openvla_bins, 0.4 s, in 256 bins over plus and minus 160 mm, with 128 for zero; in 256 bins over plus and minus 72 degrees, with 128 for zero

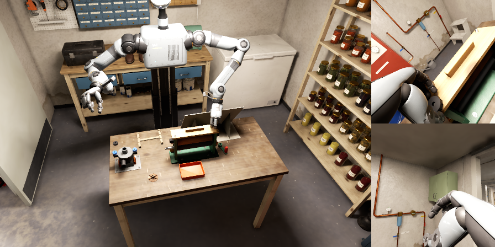R -433 -64 1167, 31 93 -19, -49 -2 -87, 19, tips 16 22 123, 26 70 125, 6 44 75, -13 40 67. L 178 0 1567, 0 74 67, 10 -67 74, 40, tips 17 -18 123, 26 -75 124, 6 -75 124, -13 -41 67. Base. Camera 1288, 1 -75 -66

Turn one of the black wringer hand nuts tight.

128 128 128 128 128 128 50 128 128 128 128 128 128 128 128 128 128 128 128 129 127 128 129 69 75 107 128 128 128 128 128 128 128 128 128 128 128 128 128 128 128
